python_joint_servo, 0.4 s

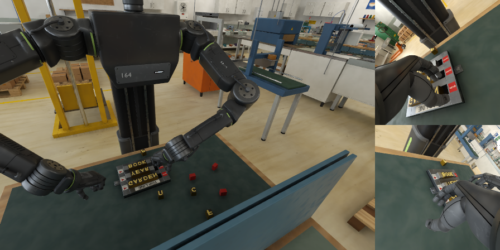R joints 56 69 -107 110 105 -46 -101, 259 -253 926, 0 0 -100, -53 85 0, 37, tips 12 15 104, 20 65 106, 6 64 105, -8 34 55, -18 33 50. L joints 60 21 -109 97 96 -63 -94, 255 12 922, -1 -2 -100, 96 27 -1, 37, tips 13 -14 104, 20 -64 105, 5 -64 106, -8 -34 52, -18 -33 47. Torso joints 924. Base. Camera 751 -171 1474, -73 42 -54, 46 88 5
right.servo_j([0.978, 1.211, -1.873, 1.916, 1.831, -0.810, -1.760])
right.gripper.move(0.037)
right.move_thumb(0.012, 0.015, 0.104)
right.move_index(0.020, 0.065, 0.106)
right.move_middle(0.006, 0.064, 0.105)
right.move_ring(-0.008, 0.034, 0.055)
right.move_little(-0.018, 0.033, 0.050)
left.servo_j([1.042, 0.361, -1.900, 1.702, 1.681, -1.100, -1.637])
left.gripper.move(0.037)
left.move_thumb(0.013, -0.014, 0.104)
left.move_index(0.020, -0.064, 0.105)
left.move_middle(0.005, -0.064, 0.106)
left.move_ring(-0.008, -0.034, 0.052)
left.move_little(-0.018, -0.033, 0.047)
torso.move(0.924)
base.move(0.000, 0.000, 0.000)

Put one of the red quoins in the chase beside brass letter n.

right.servo_j([0.988, 0.988, -1.906, 1.989, 1.533, -0.588, -1.132])
right.move_little(-0.018, 0.033, 0.049)
left.servo_j([1.000, 0.762, -1.868, 1.891, 1.616, -0.807, -1.351])
left.gripper.move(0.038)
left.move_middle(0.005, -0.064, 0.105)
left.move_ring(-0.008, -0.033, 0.054)
left.move_little(-0.018, -0.032, 0.049)
